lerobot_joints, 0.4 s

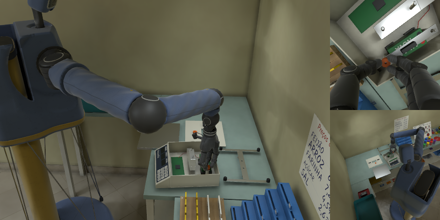R joints 101 75 -115 106 -74 -2 93, 622 -600 87, 1 0 -100, 90 45 1, 12, tips 0 -19 176, 15 15 177, -15 16 177. Torso joints 742. Base. Camera -79 -1553 1048, 39 78 -49, 89 -45 -1
{"j1.pos": 100.6, "j2.pos": 75.2, "j3.pos": -115.5, "j4.pos": 105.6, "j5.pos": -74.3, "j6.pos": -2.0, "j7.pos": 93.1, "grip.pos": 8, "thumb_x.pos": 0.0, "thumb_y.pos": -18.8, "thumb_z.pos": 175.8, "index_x.pos": 15.2, "index_y.pos": 15.4, "index_z.pos": 177.1, "middle_x.pos": -15.2, "middle_y.pos": 16.1, "middle_z.pos": 177.1, "t1.pos": 742.5, "forward.pos": 0.0, "left.pos": 0.0, "turn_left.pos": 0.0}

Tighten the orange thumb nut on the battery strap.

{"j1.pos": 100.8, "j2.pos": 75.1, "j3.pos": -115.4, "j4.pos": 105.8, "j5.pos": -74.9, "j6.pos": -2.1, "j7.pos": 83.5, "grip.pos": 13, "thumb_x.pos": 0.0, "thumb_y.pos": -22.7, "thumb_z.pos": 175.9, "index_x.pos": 15.2, "index_y.pos": 18.8, "index_z.pos": 177.2, "middle_x.pos": -15.2, "middle_y.pos": 21.0, "middle_z.pos": 177.2, "t1.pos": 742.4, "forward.pos": 0.0, "left.pos": 0.0, "turn_left.pos": 0.0}
